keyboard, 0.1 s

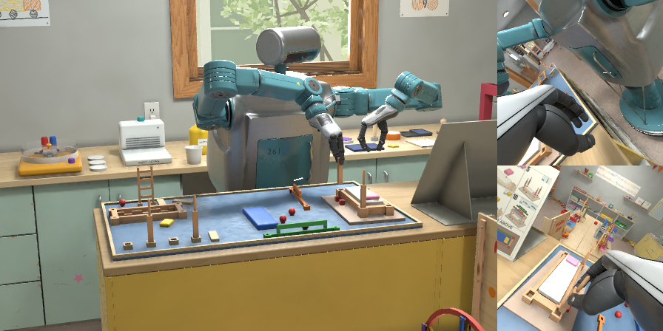R 252 458 1928, 26 97 3, 19 -3 -98, 0, tips 15 38 124, 16 60 125, 7 45 63. L 387 470 2145, 0 100 0, 99 0 17, 22, tips 15 -28 124, 23 -65 125, 6 -65 125. Base. Camera 591, 0 24 97, 100 1 0

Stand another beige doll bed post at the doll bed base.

R> d1 f2
